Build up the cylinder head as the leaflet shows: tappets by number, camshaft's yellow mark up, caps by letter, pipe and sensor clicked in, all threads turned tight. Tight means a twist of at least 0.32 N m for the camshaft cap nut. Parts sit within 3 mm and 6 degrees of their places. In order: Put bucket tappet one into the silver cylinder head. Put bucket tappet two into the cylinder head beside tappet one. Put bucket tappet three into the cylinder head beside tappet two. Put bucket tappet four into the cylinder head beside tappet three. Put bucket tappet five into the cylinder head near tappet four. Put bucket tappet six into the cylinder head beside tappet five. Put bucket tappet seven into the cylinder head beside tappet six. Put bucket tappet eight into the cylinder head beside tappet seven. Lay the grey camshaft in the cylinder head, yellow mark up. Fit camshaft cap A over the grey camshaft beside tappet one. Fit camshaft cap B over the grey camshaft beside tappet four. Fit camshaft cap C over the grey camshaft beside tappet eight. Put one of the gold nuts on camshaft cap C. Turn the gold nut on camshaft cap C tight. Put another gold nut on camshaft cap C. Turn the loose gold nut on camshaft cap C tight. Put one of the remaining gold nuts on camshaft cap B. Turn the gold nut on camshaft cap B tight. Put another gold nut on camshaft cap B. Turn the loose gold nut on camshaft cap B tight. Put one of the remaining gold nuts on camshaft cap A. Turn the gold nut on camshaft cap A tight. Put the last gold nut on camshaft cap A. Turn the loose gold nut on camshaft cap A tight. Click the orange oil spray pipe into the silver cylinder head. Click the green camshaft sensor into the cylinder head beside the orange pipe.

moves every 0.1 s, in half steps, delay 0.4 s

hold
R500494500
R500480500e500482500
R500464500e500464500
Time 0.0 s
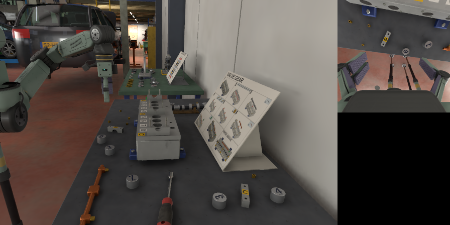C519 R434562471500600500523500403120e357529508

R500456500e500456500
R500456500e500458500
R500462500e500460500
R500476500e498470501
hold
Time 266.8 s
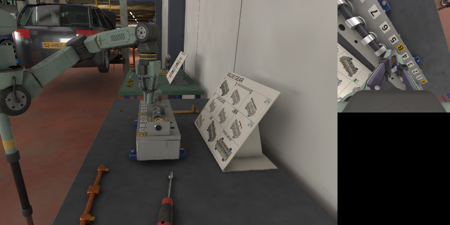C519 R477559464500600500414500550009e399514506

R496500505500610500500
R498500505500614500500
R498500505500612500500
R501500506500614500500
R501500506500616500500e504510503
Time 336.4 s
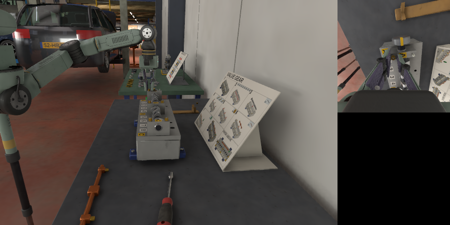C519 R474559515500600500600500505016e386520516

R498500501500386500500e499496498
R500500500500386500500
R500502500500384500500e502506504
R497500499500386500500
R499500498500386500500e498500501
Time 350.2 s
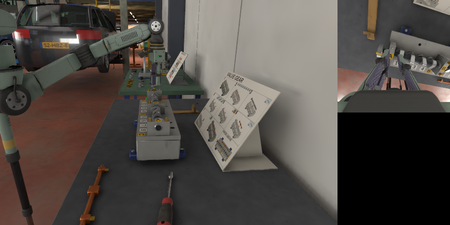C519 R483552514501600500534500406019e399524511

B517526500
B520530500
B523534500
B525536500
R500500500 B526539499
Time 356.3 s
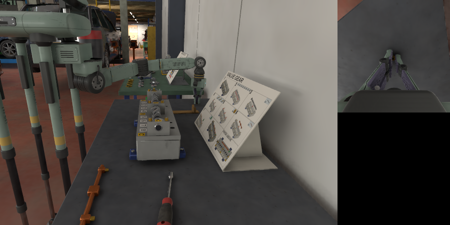C519 R544599595500600500592500460006e455545590

R455448440498422501500
R453466436496420502500
R451474437498418501500
R450476436498414501500
R452476435498416501500
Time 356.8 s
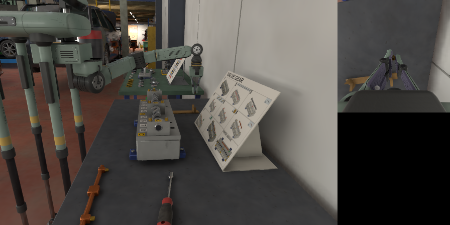C519 R537579585501600501600499502006e449535592

R453478436498416501500
R452478435498416501500
R453476436498418501500
R451476437498416501500
R450476436498416501500e483480498
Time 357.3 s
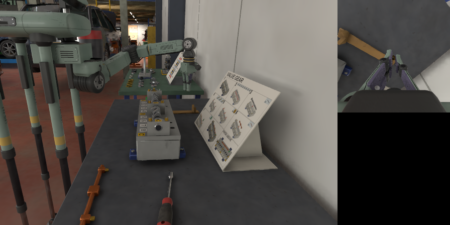C519 R524571567501600501569499572006e440527595

R452476435498416501500e488488499
R456478437498418501500e495492498
R453478436498416501500e495488496
R453478436498418501500e500492496
R453476436498418501500e504492495
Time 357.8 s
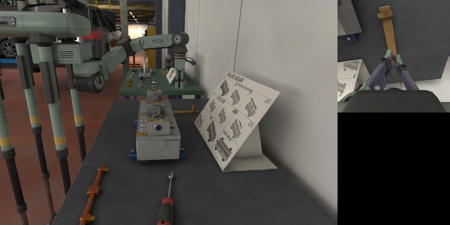C519 R511565550501600501497499600006e433518594

R453476436498418501500e509496495
R452476435498416501500e511490490
R452476435498414501500e513488486
R455480440499420503500e516488487
R464498453499438503500e517500493
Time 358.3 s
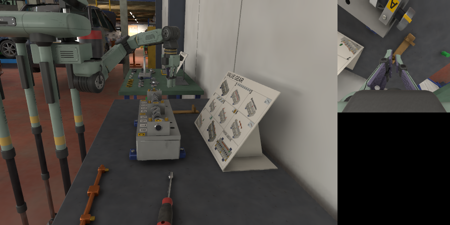C519 R498558532501600500427500569006e432515593

R477514469498458501500e507500496
R489514483498478501500e501498497
Re500498500
hold
hold
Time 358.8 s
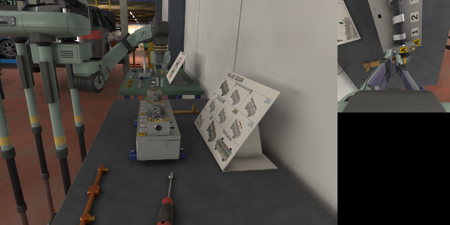C519 R486555517500600500400500507006e436512590

R501506502
R504512503
R504514503
R501514502
R500510500
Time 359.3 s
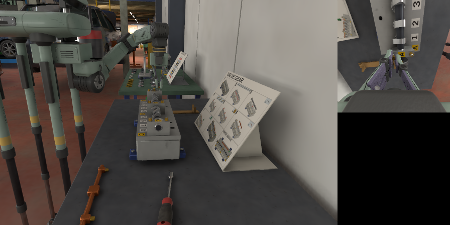C519 R486556516500600500400500501006e436512590

hold
hold
R501504502500548500500
R501504502500596500500e537558510
R501504502500614500500
R501504502499616498500e522538504
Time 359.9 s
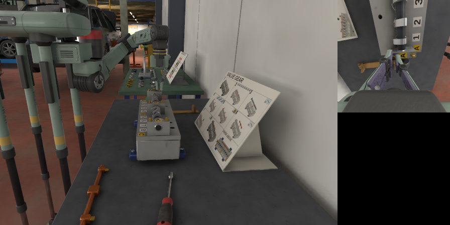C519 R486559516500600500400500501006e436513590

R501504502499614498500e503508501
R503504501500614500500e503506501
R503504501500614500500e503506501
R502504499500616500500e498498501
R502504499500614500500e497494499
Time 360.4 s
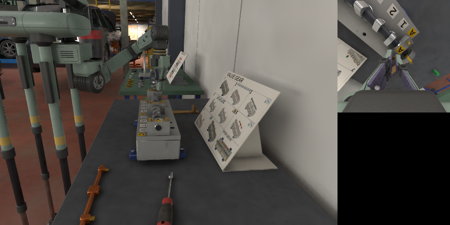C519 R486559516500600500431500572006e443523592

R502504499500614500500e503506501
R502502499499614498500e503506501
R502502499500616500500e497500504
R500502500500616500500e497496499
R500502500500614500500e503506501
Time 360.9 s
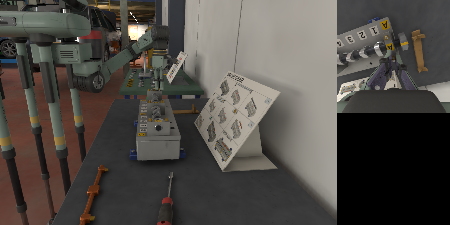C519 R486559517500600500531500595006e443523592

R500502500500616500500e503504501
R499502498500614500500e498496501
R499502498500616500500e496494500
R500502500500614500500e499504503
R500502500500616500500e505510502
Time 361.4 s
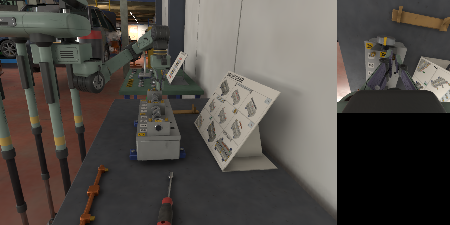C519 R487559516500600500599500516006e444524592

R500500500500614500500e501502502
R498500501500616500500e494494501
R498500501500612500500e498500501
R498500501500614500500e503506501
R498500501500606500500e496498502
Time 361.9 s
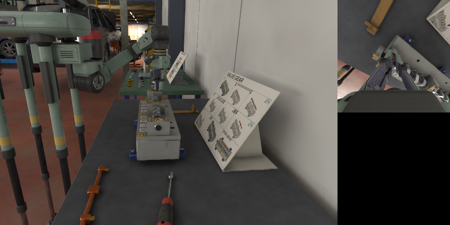C519 R486559516500600500560500420006e444524591

R500500500500566500500e493490499
R500500500500524500500
hold
hold
R500500500500500500510
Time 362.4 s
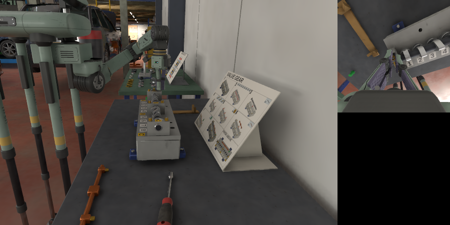C519 R486559516500600500459500409006e444523592

hold
hold
R500500500
hold
hold
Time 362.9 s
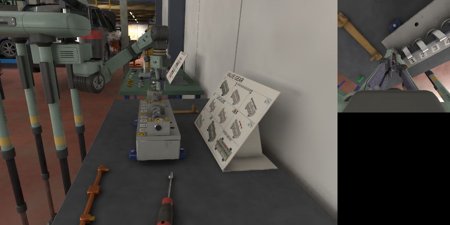C519 R486559516500600500449500414009e443523591

R500500500500474500500
R500500500500428500500
R500500500500396500500
R503500501500384500500e477464494
R503500501500386500500e495492498
R503500501500386500500e501502502
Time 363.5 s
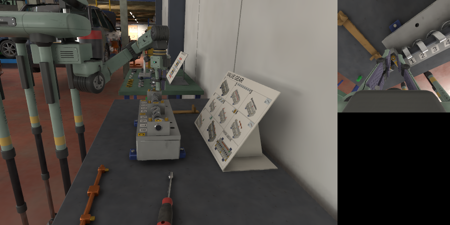C519 R486559516500600500456500410016e442522591

R500500500500386500500e503504501
R500500500500384500500e497496499
R501500502500386500500e496496500
R501498502500384500500e501504502
R501500502500386500500e501504502
